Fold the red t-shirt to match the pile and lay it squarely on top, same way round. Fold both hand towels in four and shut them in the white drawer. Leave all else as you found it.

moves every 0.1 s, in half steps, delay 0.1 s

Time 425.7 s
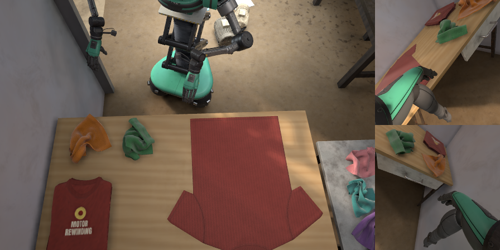C566 R374816485500600500466500406096t515488623i521606624m504606625r487607622l472604602e365732585 L499824440500600500533500595096t515512623i521394624m504394625r487393622l472396602e575800509

hold
E510501
E534502
E568504
E603506
E627508
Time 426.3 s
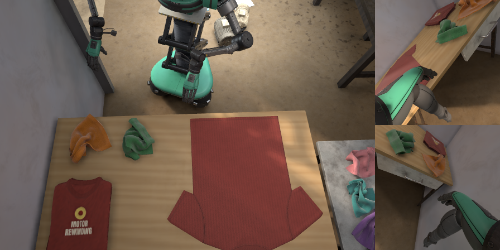C566 R374816485500600500466500406096t515488623i521606624m504606625r487607622l472604602e365732585 L499824440500600500533500595096t515512623i521394624m504394625r487393622l472396602e575800509

E636509
E627508
E602506
E565504
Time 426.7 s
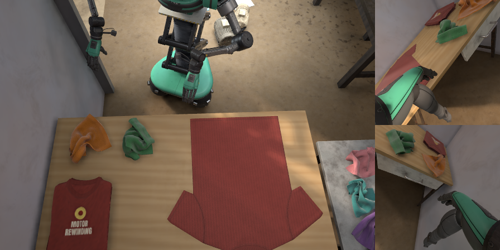C566 R374816485500600500466500406096t515488623i521606624m504606625r487607622l472604602e365732585 L499824440500600500533500595096t515512623i521394624m504394625r487393622l472396602e575800509

hold
hold
hold
hold
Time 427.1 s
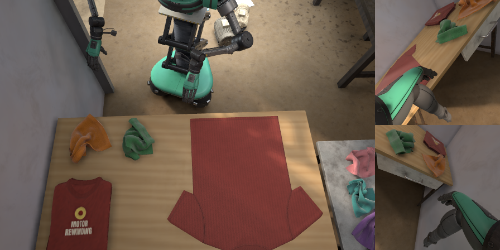C566 R374816485500600500466500406096t515488623i521606624m504606625r487607622l472604602e365732585 L499824440500600500533500595096t515512623i521394624m504394625r487393622l472396602e575800509

hold
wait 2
B502504497
B504511491
B508519483
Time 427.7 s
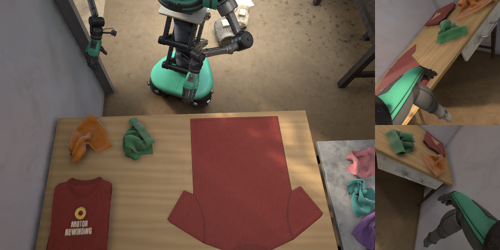C566 R374816486500600500465500406096t515488623i521606624m504606625r487607622l472604602e367732585 L499823439500600500533500594096t515512623i521394624m504394625r487393622l472396602e576800507

B511527477
B515535471
B518543465
B522549459
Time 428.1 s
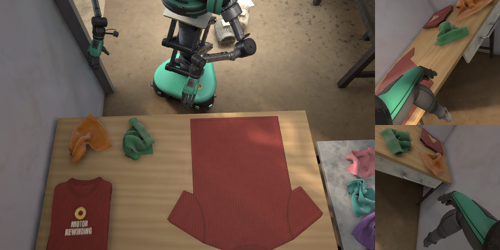C566 R377816485500600500458500409096t515488623i521606624m504606625r487607622l472604602e377732585 L498823429500600500541500591096t515512623i521394624m504394625r487393622l472396602e580800491

B524554454
B526559449
R501500498 B528563446
B531567443
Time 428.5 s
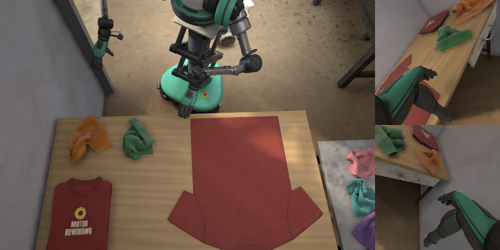C566 R383816484500600500446500416096t515488623i521606624m504606625r487607622l472604602e396732582 L495824412500600500553500585096t515512623i521394624m504394625r487393622l472396602e584800462

B532569441
B532570440
B532570440
B532569441
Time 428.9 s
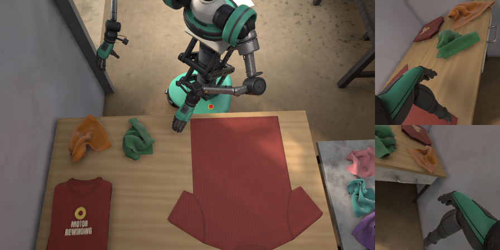C566 R389816481500600500433500426096t515488623i521606624m504606625r487607622l472604602e419732576 L488824391500600500566500575096t515512623i521394624m504394625r487393622l472396602e584800427

B531568442
B530565444
B528562447
B526558450
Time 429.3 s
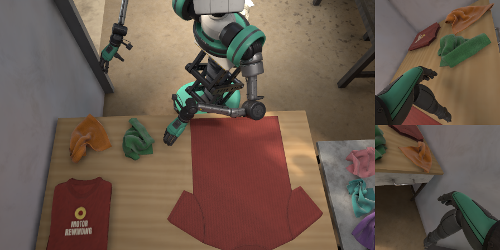C566 R395816477500600500422500437096t515488623i521606624m504606625r487607622l472604602e438732567 L478824373500600500577500564096t515512623i521394624m504394625r487393622l472396602e579800393

B523553455
B520547460
B517540466
B514533472
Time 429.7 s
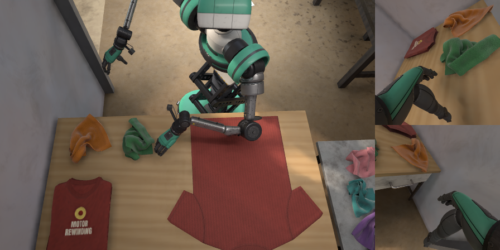C566 R398816474500600500416500446096t515488623i521606624m504606625r487607622l472604602e452732558 L469824361500600500584500555096t515512623i521394624m504394625r487393622l472396602e572800370

B511525479
B507517486
B503508493
hold
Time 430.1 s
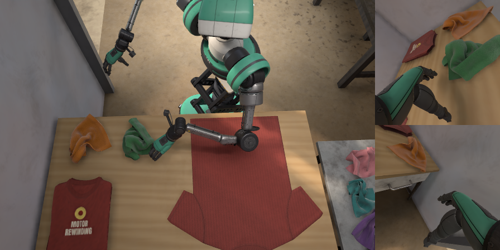C566 R399816473500600500413500450096t515488623i521606624m504606625r487607622l472604602e457732554 L465824357500600500586500551096t515512623i521394624m504394625r487393622l472396602e568800361

hold
hold
hold
hold
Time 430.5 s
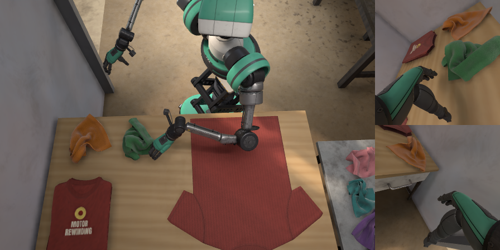C566 R399816473500600500413500450096t515488623i521606624m504606625r487607622l472604602e457732555 L465824358500600500586500551096t515512623i521394624m504394625r487393622l472396602e568800361

hold
hold
hold
hold
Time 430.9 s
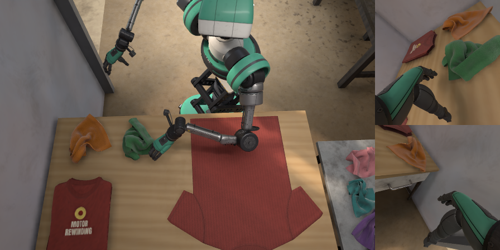C566 R399816473500600500413500450096t515488623i521606624m504606625r487607622l472604602e457732554 L465824358500600500586500551096t515512623i521394624m504394625r487393622l472396602e568800361

Re498526511
Re498548521
R500500500e499558525
Re500550518
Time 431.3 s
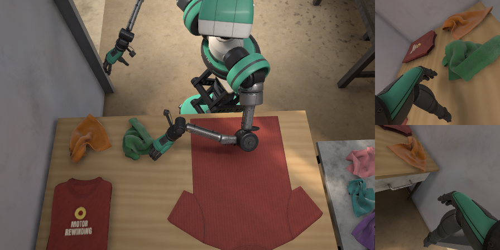C566 R399816473500600500413500450096t515488623i521606624m504606625r487607622l472604602e457739558 L465824358500600500586500551096t515512623i521394624m504394625r487393622l472396602e568800361

Re501542516
Re501538514
Re502536512 Le498498500
Re504532507
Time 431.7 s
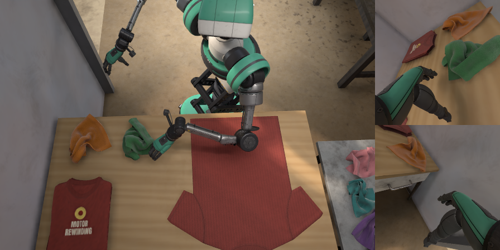C566 R399816473500600500413501450096t515488623i521606624m504606625r487607622l472604602e457747560 L465824358500600500586500551096t515512623i521394624m504394625r487393622l472396602e568800361

Re503528505
hold
R500498500
hold
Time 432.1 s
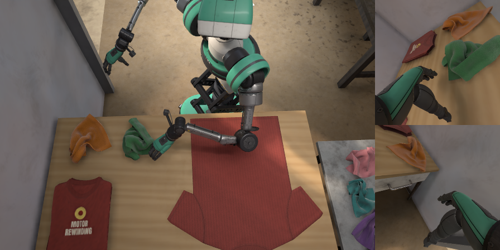C566 R399816473500600500413501450096t515488623i521606624m504606625r487607622l472604602e457750561 L465824358500600500586500551096t515512623i521394624m504394625r487393622l472396602e568801361

hold
hold
R499498504
R496498511
R494498520500502502500
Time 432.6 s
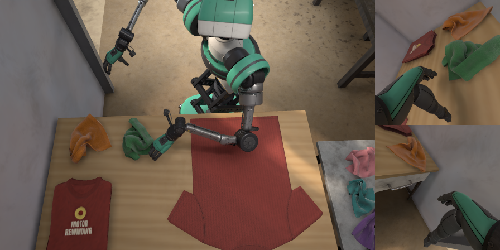C566 R399816474500600500413501450096t515488623i521606624m504606625r487607622l472604602e458750562 L465824358500600500586500551096t515512623i521394624m504394625r487393622l472396602e568801361

R492500528502506502500
R489500537502508502500
R489500545502508500500e519500521
R488500552502508500500e522500526
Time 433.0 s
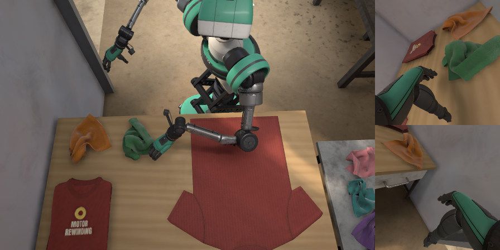C566 R397816480500600501411500454096t515488623i521606624m504606625r487607622l472604602e461751565 L465824358500600500586500551096t515512623i521394624m504394625r487393622l472396602e568800361

R489502555500508500500e524504526
R492508559500510498500e527512529
R494510559498510498500e531516530
R500514557497510496500
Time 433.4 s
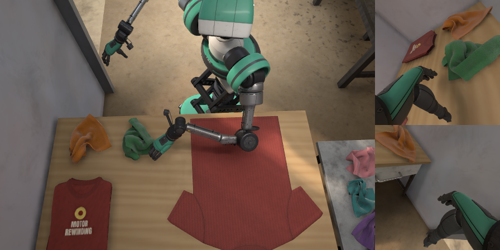C566 R395816491500600501409501459096t515488623i521606624m504606625r487607622l472604602e466753571 L465824358500600500586500551096t515512623i521394624m504394625r487393622l472396602e568800361

R507520552495510495500
R511526545492510493500e534534526
R515532532490508492500e533534520
R522538516488504490500e532558516 Le498506500
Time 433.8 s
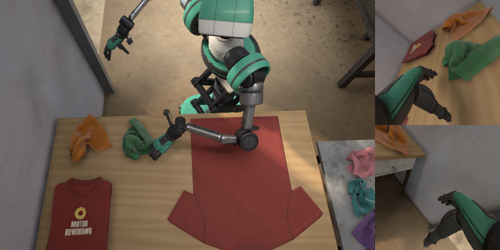C566 R397822502505600496406503466096t515488623i521606624m504606625r487607622l472604602e473759576 L466824358500600500586500551096t515512623i521394624m504394625r487393622l472396602e568801361

R525536495483500489500e528568508
R534542468479496488500e525580501
R545550441475492487500e516588488
R547544421475488487500e508586478
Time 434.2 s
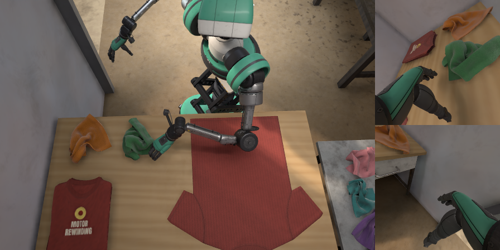C566 R403829499511598486406506465096t515488623i521606624m504606625r487607622l472604602e478773576 L465824358500600500586500551096t515512623i521394624m504394625r487393622l472396602e568800361

R549534402475484487500e500582469
R554522380475478489500e491578457
R563514364474472491500e483574446
R573500350474468493500e475568438
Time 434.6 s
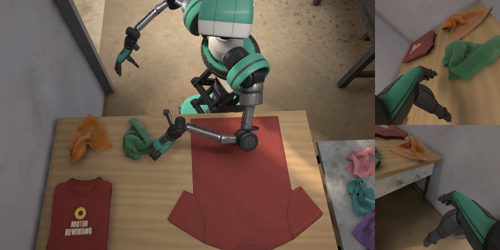C566 R415836474524592470413506450096t515488623i521606624m504606625r487607622l472604602e476789568 L465824358500600500586500551096t515512623i521394624m504394625r487393622l472396602e568800361

R583488341476464495500e467560429
R592474335479460498500e459548421
R601464338480456502500e455536413
R611456346483452506500e452524410
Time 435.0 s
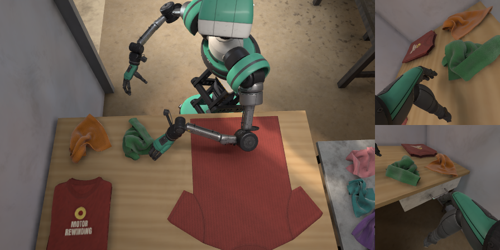C566 R431833445533588465427500431096t515488623i521606624m504606625r487607622l472604602e468799552 L465824358500600500586500551096t515512623i521394624m504394625r487393622l472396602e568800361

R619450358486450509500e450512406
R627450373488450513500e450500406
R628454389491450516500e452490406
R628458408494450520500e454478408
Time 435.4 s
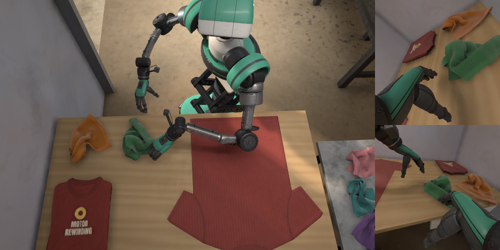C566 R455823417539587470455489411096t515488623i521606624m504606625r487607622l472604602e458800533 L465824358500600500586500551096t515512623i521394624m504394625r487393622l472396602e568800361

R626466427498452521500e459468411
R621474444501454522500e464462416
R610484458501456524500e469458421
R598494471503458526500e473454428
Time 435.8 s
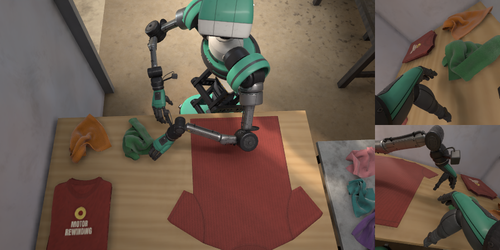C566 R482817402532593483493484401096t515488623i521606624m504606625r487607622l472604602e451792516 L465824358500600500586500551096t515512623i521394624m504394625r487393622l472396602e568800361

R586502482503462526500e476452434
R574508493505466525500e481450441
R561514499507470525500e487454448
R550514504507474523500e491454455
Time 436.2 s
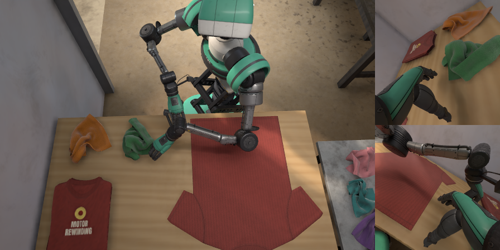C566 R495818400520598492517488402096t515488623i521606624m504606625r487607622l472604602e447783503 L465824358500600500586500551096t515512623i521394624m504394625r487393622l472396602e568800361

R538518506506478521500e492458461
R528518508506480519500e495464468
R520516508506484517500e497470474
R514512507505488513500e498474480
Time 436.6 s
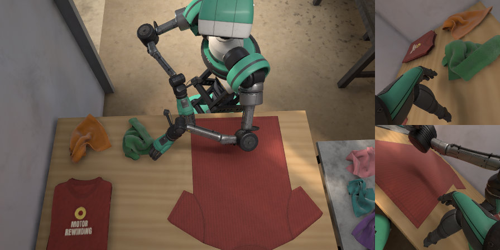C566 R502821401506600498533496406096t515488623i521606624m504606625r487607622l472604602e446775496 L465824358500600500586500551096t515512623i521394624m504394625r487393622l472396602e568800361

R509510506502492510500e497482486
R505504503501494506500e498488492
hold
hold
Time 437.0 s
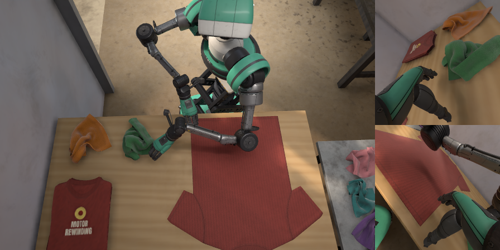C566 R503823402500600500539500408096t515488623i521606624m504606625r487607622l472604602e445772494 L465824358500600500586500551096t515512623i521394624m504394625r487393622l472396602e568800361

hold
R502500500t500501500i500499500m500499500r500499500l500499500 L505500483500498500500t500499500i500501500m500501500r500501500l500501500
R502502500t500505502i500497501r500496500l500497502 L510500461500494500500t500494502i500503501m500502500r500504500l500503502
R504504497t500501500i500499500m500498500r500498500l500499501 L519500435500490500500t500499500i500501500r500502500l500501501
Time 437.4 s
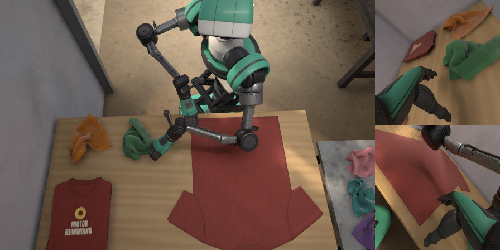C566 R504823402500600500539500408096t515490624i521604625m504606625r488605622l472603603e446773494 L466824354500600500585500552096t515510624i521396625m504395625r487395622l472397603e569800361

R505504497t500508502i500495501r500495500l500497502 L524500419500488500500t500492502i500505501r500505500l500503502
R505504497t500517503i500490502m500496500 L526498409500486500500t500485503i500509503m500503501
R505504497t500505500i500495500m500495500r500496500l500497501 L525498407500486500500t500496500i500505500m500505500r500504500l500503501
R503506495m500495500r500497500l500497501 L525498407500486500500t500501499r500503500l500503501
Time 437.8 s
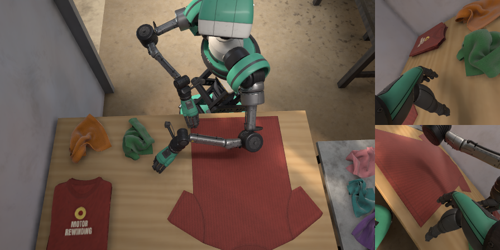C566 R504824402500600500539500408083t515501626i521596626m504601625r488600622l472599605e446773493 L471824337500600500580499560083t515499626i521404627m504398626r488400622l472401605e573797359

R505506495i500499499m500495500r500495500 L525500407498484500500t500503499i500500499m500504500r500505500
R505506497i500498500m500495500l500499501 L525500407498484500500t500499499i500502500m500505500l500501501e510480488
R505506497t500501499i500495500m500495500r500495500l500496502 L525500407498484500500t500497500i500505500m500505500r500505500l500504502
R505506497t500504500m500495500 L525498407500482500500t500497500m500505500r500504500
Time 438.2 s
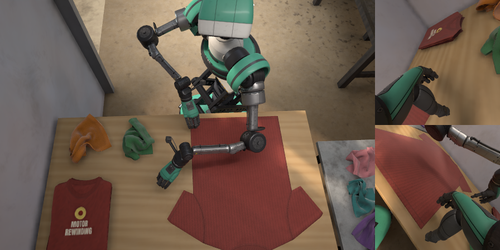C566 R505826401500600500539500408082t515498624i521594625m504595625r488594622l472597606e447774492 L476824318500600500573500568080t515500625i521406626m504404625r488405622l472403606e575793356

R505508495t500508501i500496500m500498500r500495500l501494502 L523500407500480500500t500496500i500504500m500505500r500505500l500502501
R507508494t500502500m500498500r500498500 L523500407500478500500i500503500m500505500l501503501
R507510494t500504500i500495500m500495500r500495500l500496502 L523502407498476500500t500497500i500505500m500505500r500505500l501506502
R509514494 L519504408498476502500t500497500m500505500l500504501
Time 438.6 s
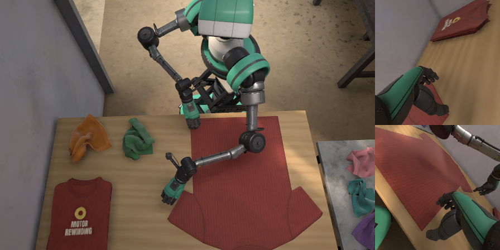C566 R507827400500600500539500408072t515503625i521589625m504591625r488590622l473591609e447775490 L481824300501600501563499578070t515496625i521412625m504411625r488411622l473409608e572791355

R509518494t500503500i500495500m500495500r500495500l500496501 L517510406498478500500t500497500i500505500m500505500r500505500l500505501
R511520492t500503500m500495500r500496500 L514524411498480500500t500497500m500504500
R511524492t500504500i500497500m500495500l500497500 L513536417498482500500t500497500i500503500m500503500r500503500l500503500
R509524494m500497500 L508544443498486500500t500497500
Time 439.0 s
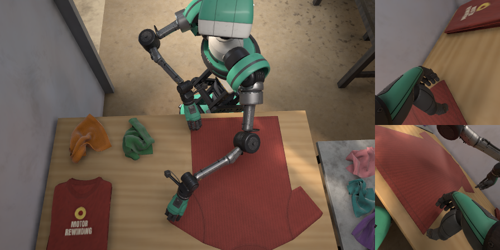C566 R509832398500600500539500408062t515507625i521584625m504584625r488584622l473586610e449778489 L485829282500600501551499586061t515493625i521416625m504416625r488416622l473414609e564790354

R507520496t500501500m500499500 L505540466498488500500t500499500
R504510497t500508500i500495500m500498500 L501526487t500490499i500506499m500504499
R502504500t500501500i500500501m499500500 L501510496t499500500i500501500m500501500
Rt500503500i500499500m500499500 Lt499500500i500498500m500499500
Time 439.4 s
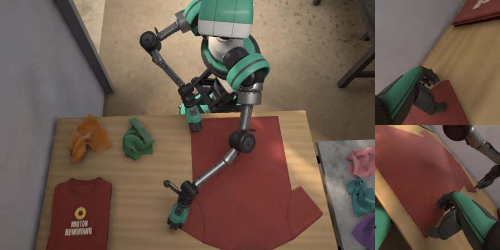C566 R510834397500600500539500408054t515512625i521581626m504582625r488584622l472585610e450779488 L485834277500600500546500589052t515487624i521420625m504419625r488417622l472415609e561790355

Rt500498500i500502500m500501500 Lt500503500
hold
R500506498500502500500 L500506502
R498518492 L500518508500498500500
R498528488 L501530512
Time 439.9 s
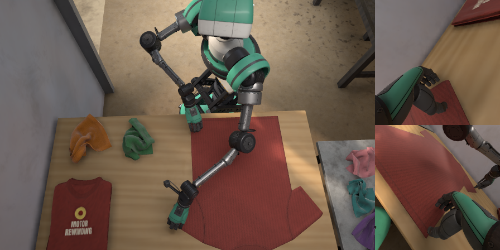C566 R509836397500600500538500407057t515511625i521582626m504583625r488584622l472585610e450780488 L485836278500600500546500589058t515490624i521417625m504417625r488417622l472415609e561791355

R497532486 L501532512
R498526490 L502526510
R499514496
L500502502
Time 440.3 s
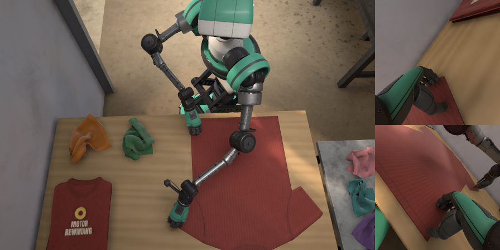C566 R509841395500600500538500408057t515511625i521582626m504583625r488584622l472585610e452782486 L486841280500600500546500589058t515490624i521417625m504417625r488417622l472415609e562793356

Ri500501500 L500502500502500500500
hold
Ri500501500
hold
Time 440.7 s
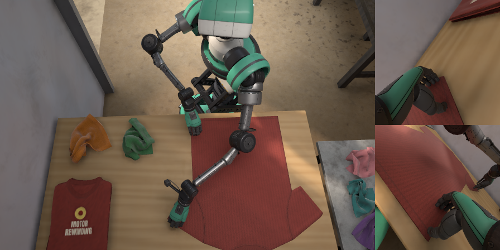C566 R509841395500600500538500408057t515510624i521582625m504583625r488584622l472585610e452782487 L486841280500600500546500589058t515490624i521417625m504417625r488417622l472415609e562793356

R498504500t500500499 L500504500
hold
Ri500502500 L500506500t500499500
R500506498500500500500
L500508500m499500501
Rm500501501
Rt500501501
hold
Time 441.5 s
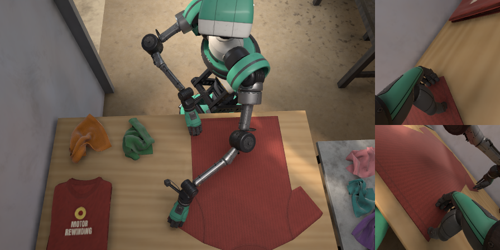C566 R509841395500600499538499408057t515510624i521583625m504582625r488584622l472585610e452783487 L485841280500600500546500589057t514489624i521417625m503417625r488417622l472415609e562793357

R498506500m500502501
R498506500
Rt500501500 Lt501499500m501500500
hold
Rm500502500
Ri501501499 Lm500500501
R498504500 L500510500
Ri501501500
Rt499501500
Ri500499501
hold
Ri499499500
Lt501499501
hold
Rt499500500
Rt500501500i500498500m500500501r500499500 Lt501499500i500501500m500501500r500501500l500502500
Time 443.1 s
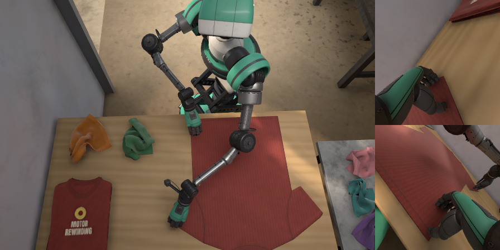C566 R509841395500600500538500408057t515511624i521583625m504583625r488584622l472585610e452782487 L486841280500600500546500589057t515489625i521417625m504417625r488417622l472415609e562793356

R499506496t500505500i500497500m500499500r500494500l500495500 L502510502t501495499i500504500m500502500r500505500l500505500
Rt501513499i500493500m500497500 L503510504t501484498i500509500m500505499r500506500l500505500
R501506496t502525496i500488499m500493499r500495500l500496500 L503508504t502471494i500516498m500509498r500506500l500505500
R501506496t503533492i500483497m500490498r500496500l500497500 L503508504t502470492i500517497m500511498r500506500l500505500
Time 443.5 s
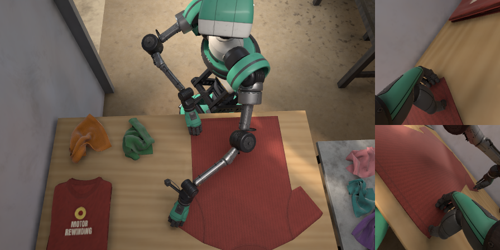C566 R509841395500600499538500408040t516524623i521577625m504580625r488578622l472580610e452782486 L486841280500600500546500589035t516475623i521426625m504423624r488423622l472421609e562793357

R501504496i500484497m500489498r500494500l500494500 L503508504t502481495i500514498m500511499r500508500l500508500
R499504496t500507498i500490499m500493500r500492500l500492500 L503506505t500497500i500506499r500509500l500508500
R501504496t499496502i500497500m500498501r500495500l500495500 L503504505t499505503i500500501m500502501r500505500l500505500
R501504496t498487505i500502501 L503504505t499511504i500496502m500498502r500501500l500501500
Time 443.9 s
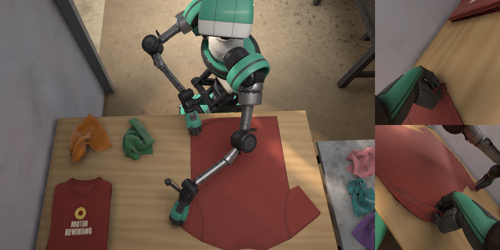C566 R510841393500600499538499408010t517541619i521563623m504568623r488570622l472572610e452783485 L486841281500600500546500589011t516461620i521437623m504433623r488432622l472430609e564793357

R501504496t498480506i500508502m500504502r500503500l500503500 L503506504t499518504i500491502m500495502r500495500l500496500
R501504496t499485504i500507502m500502502r500501500l500500499 L503506504t499513504i500494502m500498502r500498500l500498500
R501506496t499487502i500507502m500502502l500500499 L505508503t499511502i500493501m500498501r500498500l500498500
R501508496t500493501i500503501r500499500l500499500 L505510503t499505501i500497501m500499501r500501500l500501500
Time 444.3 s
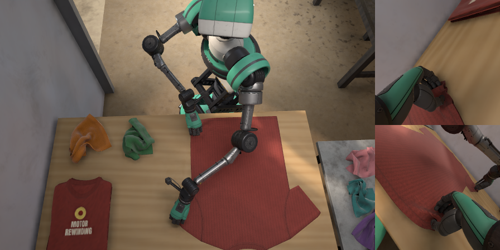C566 R510841393500600499538499408027t515527624i521569625m504569625r488571622l472573609e453783485 L487841282500600500546500589028t515474624i521431625m504430625r488429622l472427609e565794357

R501506496t500496501i500501501m500499501r500498500l500499500 L503510504t500498500i500501500r500506500l500506500
R501506496t500501500r500497500l500496500 L503510505t500492499i500504500m500502500
R501508496t501512498i500495499m500498499r500494500l500494500 L503510505t501483496i500509498m500505499
R501506494t502524493i500489497m500495498r500494500l500495500 L505510505t503474491i500513496m500508498
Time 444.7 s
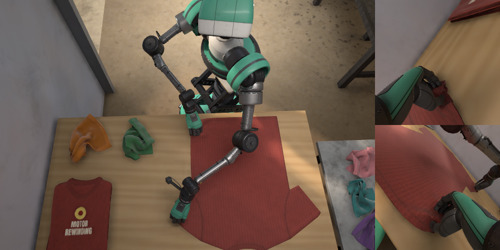C566 R510841392500600499538499408025t515527624i521567625m504567625r488568622l472569609e453783484 L487841283499600500546500589019t515467623i521434625m504432625r488435622l472433609e566794357

Rt503530489i500485495m500492497l500496500 Lt503475490i500514496m500508498r500502500l500502500
R501504496t503522491i500487496m500493498r500497500l500497500 L503506504i500510497m500506499r500503500l500503500
R501504496m500494499r500497500l500497500 L503506505t502487494i499511497m500505499r500503500l501503500
R501504496t502514494i499490497r500497500l500497500 L504506507t502486494i499512497m500505499r500503500l501503500
